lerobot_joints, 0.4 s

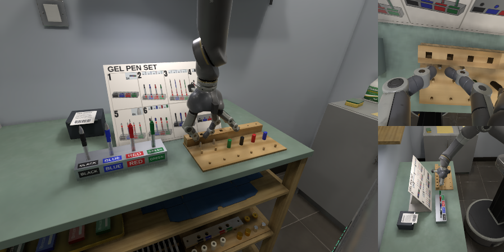R joints 5 50 -18 105 27 26 49, 591 -200 59, 12 -7 -99, -22 -97 4, 14, tips 0 -20 176, 30 125 157, 0 17 178, -30 125 157. Torso joints 868. Camera 169 194 389, 69 -56 -46, -61 -79 3
{"j1.pos": 5.4, "j2.pos": 49.6, "j3.pos": -18.2, "j4.pos": 104.8, "j5.pos": 26.8, "j6.pos": 25.9, "j7.pos": 49.2, "grip.pos": 9, "thumb_x.pos": 0.0, "thumb_y.pos": -20.3, "thumb_z.pos": 175.6, "index_x.pos": 30.3, "index_y.pos": 124.6, "index_z.pos": 156.7, "middle_x.pos": 0.0, "middle_y.pos": 17.3, "middle_z.pos": 177.7, "ring_x.pos": -30.3, "ring_y.pos": 124.5, "ring_z.pos": 156.8, "t1.pos": 868.0}

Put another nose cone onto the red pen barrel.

{"j1.pos": 6.6, "j2.pos": 52.0, "j3.pos": -16.7, "j4.pos": 104.0, "j5.pos": 28.3, "j6.pos": 23.6, "j7.pos": 48.8, "grip.pos": 9, "thumb_x.pos": 0.0, "thumb_y.pos": -20.4, "thumb_z.pos": 175.5, "index_x.pos": 30.3, "index_y.pos": 124.7, "index_z.pos": 156.7, "middle_x.pos": 0.0, "middle_y.pos": 16.8, "middle_z.pos": 177.7, "ring_x.pos": -30.3, "ring_y.pos": 125.2, "ring_z.pos": 157.4, "t1.pos": 868.0}
